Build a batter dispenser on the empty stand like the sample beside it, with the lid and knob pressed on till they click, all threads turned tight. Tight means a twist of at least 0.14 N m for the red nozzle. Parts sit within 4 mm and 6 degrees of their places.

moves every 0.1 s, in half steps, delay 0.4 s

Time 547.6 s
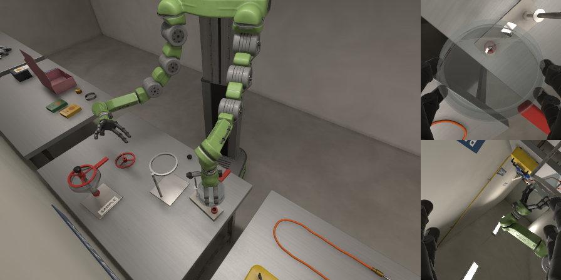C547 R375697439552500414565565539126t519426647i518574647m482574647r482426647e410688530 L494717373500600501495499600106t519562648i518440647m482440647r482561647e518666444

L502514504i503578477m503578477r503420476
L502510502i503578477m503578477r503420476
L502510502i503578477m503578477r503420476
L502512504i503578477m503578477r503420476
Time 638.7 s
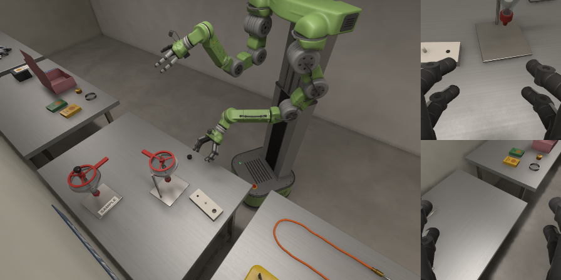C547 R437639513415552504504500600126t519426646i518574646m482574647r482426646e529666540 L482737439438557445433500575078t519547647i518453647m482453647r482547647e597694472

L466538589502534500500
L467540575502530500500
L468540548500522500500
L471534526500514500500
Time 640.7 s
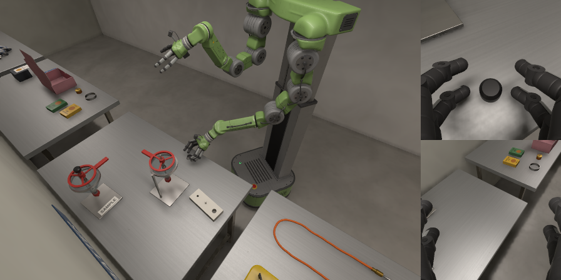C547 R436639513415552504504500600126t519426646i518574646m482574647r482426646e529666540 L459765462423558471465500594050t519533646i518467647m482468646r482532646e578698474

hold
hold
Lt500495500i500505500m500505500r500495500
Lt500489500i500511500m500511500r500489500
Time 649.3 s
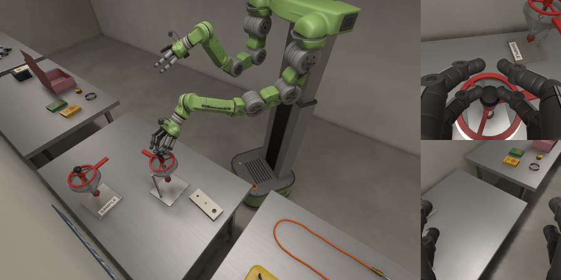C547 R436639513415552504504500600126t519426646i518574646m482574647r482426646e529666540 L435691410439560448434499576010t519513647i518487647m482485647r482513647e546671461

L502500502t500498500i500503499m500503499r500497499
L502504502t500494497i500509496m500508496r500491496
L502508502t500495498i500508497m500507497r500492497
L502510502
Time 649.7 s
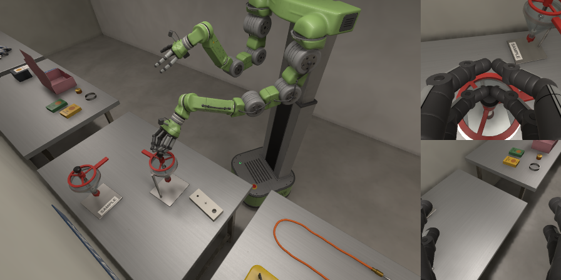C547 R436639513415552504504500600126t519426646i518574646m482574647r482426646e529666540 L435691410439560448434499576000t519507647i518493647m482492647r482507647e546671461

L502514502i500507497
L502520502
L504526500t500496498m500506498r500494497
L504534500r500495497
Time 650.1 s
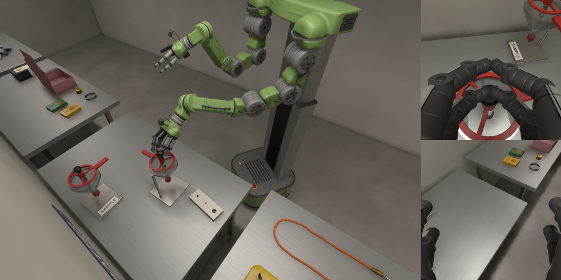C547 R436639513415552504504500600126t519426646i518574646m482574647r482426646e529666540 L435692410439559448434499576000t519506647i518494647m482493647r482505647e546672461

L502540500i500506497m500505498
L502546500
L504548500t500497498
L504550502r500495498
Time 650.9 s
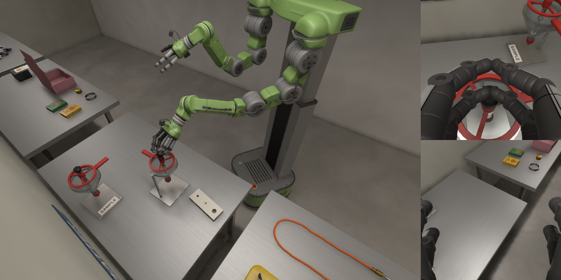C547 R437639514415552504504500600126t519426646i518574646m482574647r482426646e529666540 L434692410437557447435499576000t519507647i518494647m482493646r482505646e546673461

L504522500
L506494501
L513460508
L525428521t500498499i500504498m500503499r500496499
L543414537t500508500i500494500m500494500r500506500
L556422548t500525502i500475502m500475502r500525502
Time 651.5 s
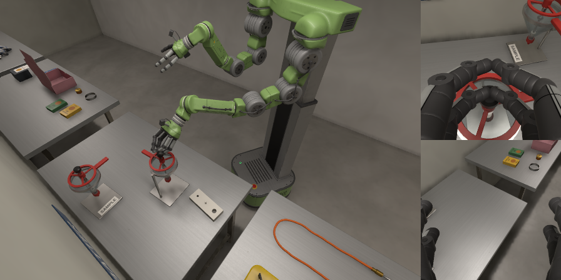C547 R437639514415552504504500600126t519426646i518574646m482574647r482426646e529666540 L435692410438558447435499576000t519507646i518494647m482493646r482506646e546672461

L558434547t500535501i500463501m500464501r500537501
L552444544t500528499i500468500m500469500r500532500
L539456536i500481498m500483498
L529464527
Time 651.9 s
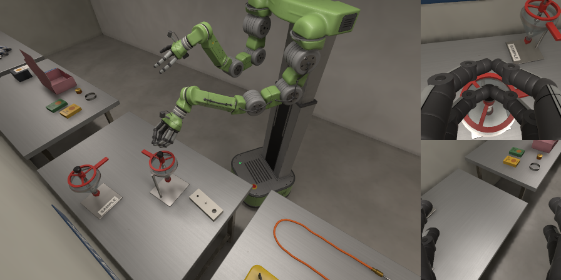C547 R436640513415553504504500600126t519426646i518574646m482574647r482426646e529666540 L439682414439559448435499576000t519509646i518494647m482492646r482506646e549670462

L518478516t500501500i500498499r500502499
hold
hold
Lt500499500i500501500m500501500r500499500
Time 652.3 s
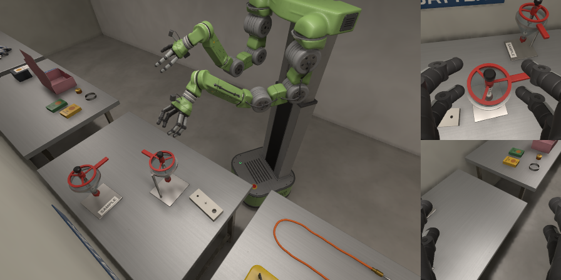C547 R437639513415552504504500600126t519426646i518574646m482574647r482426646e529666540 L449669423439559448435499576069t519543647i518458648m482458647r482542647e555669466

hold
hold
hold
hold
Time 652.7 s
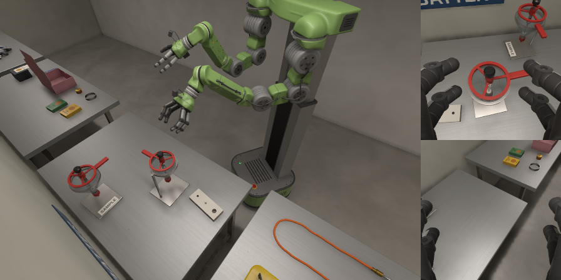C547 R436639513415553504504500600126t519426646i518574646m482574647r482426646e529666540 L451667424439559448435499576072t519544647i518456647m482456646r482544646e556669467

hold
hold
hold
hold
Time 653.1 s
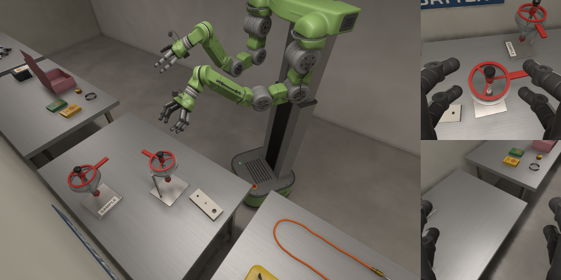C547 R436639513415552504504500600126t519426646i518574646m482574647r482426646e529666540 L451667424439560448434499576071t519543647i518457647m482457646r482543646e556669467

hold
hold
hold
hold
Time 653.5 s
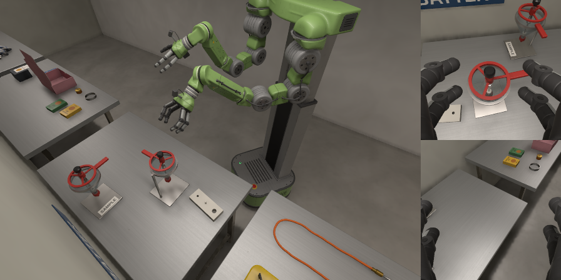C547 R436639513415552504504500600126t519426646i518574646m482574647r482426646e529666540 L451667424439560448434499576071t519543647i518457647m482457646r482543646e556669467

done
